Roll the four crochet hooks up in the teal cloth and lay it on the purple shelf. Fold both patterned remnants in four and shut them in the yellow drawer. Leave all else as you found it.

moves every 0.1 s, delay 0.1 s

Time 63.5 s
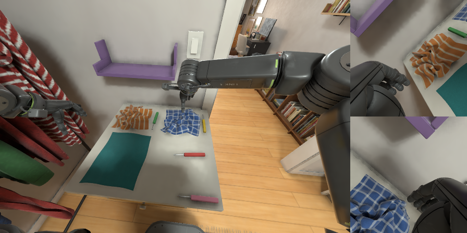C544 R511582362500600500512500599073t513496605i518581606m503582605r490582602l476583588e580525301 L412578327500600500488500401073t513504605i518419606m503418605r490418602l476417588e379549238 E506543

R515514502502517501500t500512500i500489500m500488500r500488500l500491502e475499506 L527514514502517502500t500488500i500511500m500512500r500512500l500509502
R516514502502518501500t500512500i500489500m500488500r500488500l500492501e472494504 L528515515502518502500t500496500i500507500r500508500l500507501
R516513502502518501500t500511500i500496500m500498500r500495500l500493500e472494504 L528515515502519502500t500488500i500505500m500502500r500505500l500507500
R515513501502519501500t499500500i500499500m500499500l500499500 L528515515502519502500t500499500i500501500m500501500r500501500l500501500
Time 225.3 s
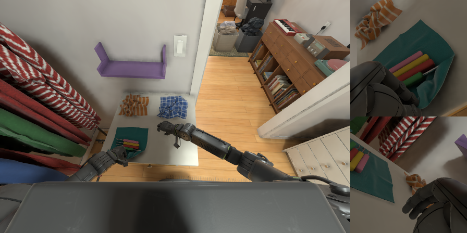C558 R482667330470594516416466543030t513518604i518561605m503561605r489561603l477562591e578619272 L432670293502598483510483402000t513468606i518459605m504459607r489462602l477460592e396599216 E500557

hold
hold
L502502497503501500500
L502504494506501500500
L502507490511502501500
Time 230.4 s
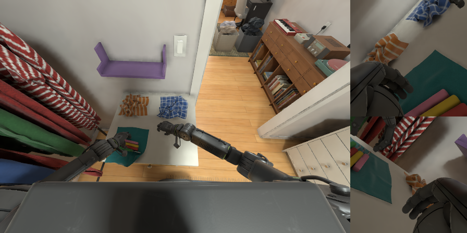C558 R482667330470594516416466543030t513518604i518561605m503561605r489561603l477562591e578619271 L432667314500600501488501401044t513489605i518432605m503432606r490432602l477430592e391598230 E500557

L502501499500500500500
hold
hold
L501508504500501500500
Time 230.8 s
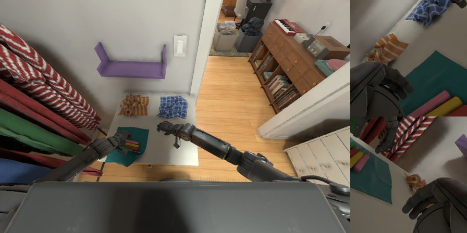C558 R482667330470594516416466543030t513518605i518561605m503561605r489561603l477562591e578619272 L432667315500600500488500401044t513489605i518432605m503432606r490432602l477430592e391598232 E500557

L500515510500502500500
L500521514500503500500
L500522515500503500500
L500518510
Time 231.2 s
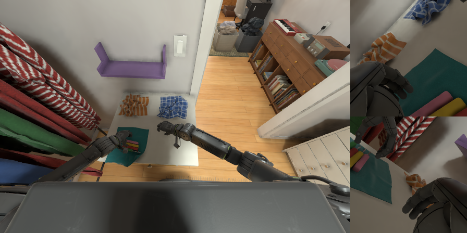C558 R482667330470594516416466543030t513518605i518561605m503561605r489561603l477562591e578619272 L432671318500600500486500401044t513489605i518432605m503432606r490432602l477430592e392600234 E500557

L500512505
L502508500
L502506498
L502505498
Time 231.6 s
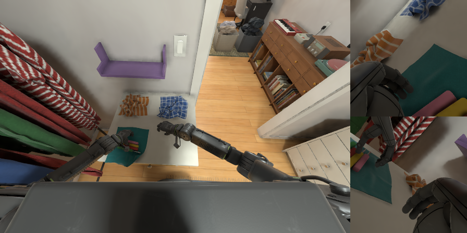C558 R482667330470594516416466543030t513518604i518561605m503561605r489561603l477562591e578619272 L431676320500600500484500401044t513489605i518432605m503432606r490432602l477430592e394603237 E500557

L502504498
hold
hold
hold
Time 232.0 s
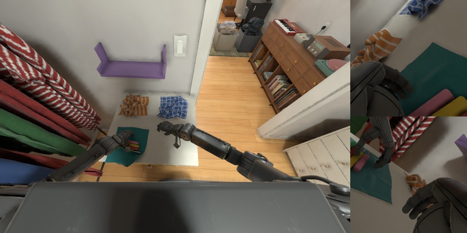C558 R482667330470594516416466543030t513518605i518561605m503561605r489561603l477562591e578620272 L431677320500600500484500401044t513489605i518432605m503432606r490432602l477430592e395604237 E500557

L501502499
L501502500
L502502502
L502502504t500499500
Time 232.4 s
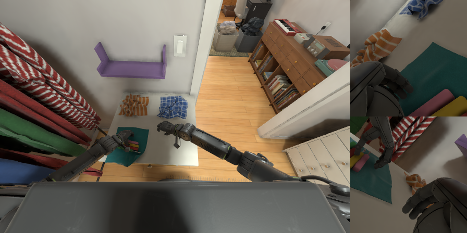C558 R482667330470594516416466543030t513518605i518561605m503561605r489561603l477562591e578619272 L431677321500600500484500401045t513490605i518432605m503432606r490432602l477430592e395604237 E500557

L503502505
L503502506
L503502507
L503502507t500496499
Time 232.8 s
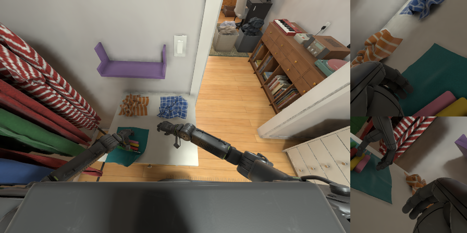C558 R482667330470594516416466543030t513518605i518561605m503561605r489561603l477562591e578620272 L431678323500600500484500401046t513491605i518432605m503432606r490432602l477430592e396604239 E500557

L503502507
L503502507
L503501507t499496500
L503501507
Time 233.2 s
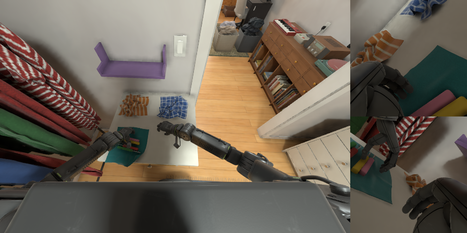C558 R482667330470594516416466543030t513518605i518561605m503561605r489561603l477562591e578619272 L432678326500600500484500401045t513490604i518432605m503432606r490432602l477430592e396605241 E500557

L503501505
L503502503
hold
L502502500t501498501
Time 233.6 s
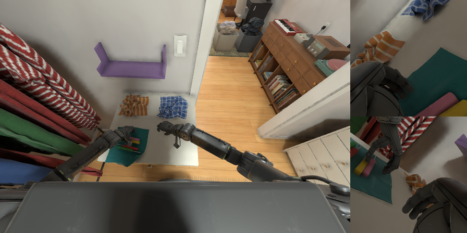C558 R482667330470594516416466543030t513518604i518561605m503561605r489561603l477562591e578620272 L432678328500600500484500401043t512488604i518432605m503432606r490432602l477430592e397606243 E500557

hold
hold
hold
L502500498i500502500m500502500r500501500l500501500
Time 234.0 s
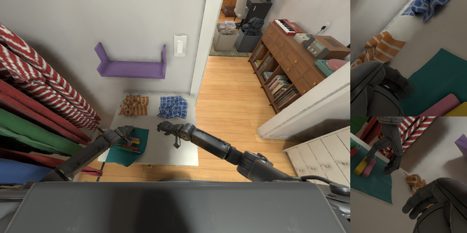C558 R482667330470594516416466543030t513518604i518561605m503561605r489561603l477562591e578620272 L432677329500600500484500401045t512490605i518432605m503432606r490432602l477430592e397606243 E500557

L502497496t501495499
L501495492501501500500t501490499i500505500m500503499
L500493485501502500500t500500499i500500501m500500499
L497494470500505501500t500503500i500499500e480477488
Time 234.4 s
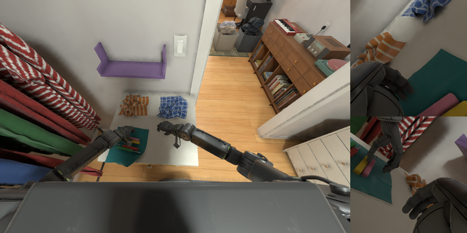C558 R482667330470594516416466543030t513518604i518561605m503561605r489561603l477562591e578619272 L432676327500600500484500401036t513483604i518436605m503435605r490433602l477431592e397605242 E500557

L495496457500507500500m500499500
L494500454500508500500
L496502459500507500500
L498505469
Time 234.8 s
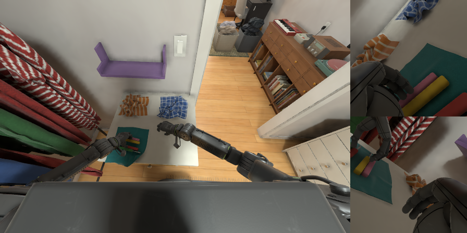C558 R482667330470594516416466543030t513518604i518561605m503561605r489561603l477562591e578620272 L430675314500600501476501403041t513487604i518434605m503434605r490433602l477431592e391598235 E500557

L500506479
L501508488
L502509495
L502509497
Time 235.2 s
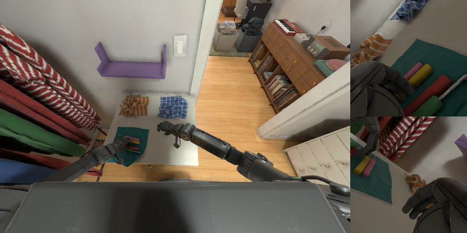C558 R482667330470594516416466543030t513518604i518561605m503561605r489561603l477562591e578619272 L429677308500600501474500404041t513487604i518434605m503434605r490433602l477431592e389595230 E500557

L502509498
L502507498
L502506498
hold
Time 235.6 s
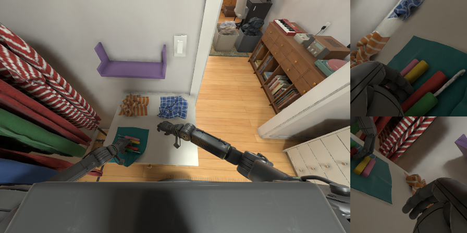C558 R482667330470594516416466543030t513518605i518561605m503561605r489561603l477562591e578619272 L429680308500600500474500403041t513487604i518434605m503434605r490433602l477431592e391597230 E500557

hold
hold
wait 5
Lt500495500i500505500m500504500r500505500l500504500
hold
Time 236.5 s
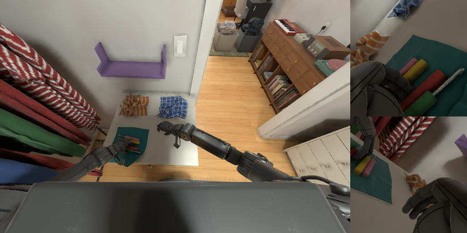C558 R482667330470594516416466543030t513518604i518561605m503561605r489561603l477562591e578619272 L430680308500600500474500403040t513487604i518435605m503434605r490434602l477432592e391598230 E500557

Lt500495500i500505500m500504500r500505500l500504500
Lt500496500i500505500m500504500r500505500l500504500
Lt500496500i500505500m500504500r500504500l500504500
Li500505500m500504500r500504500l500504500
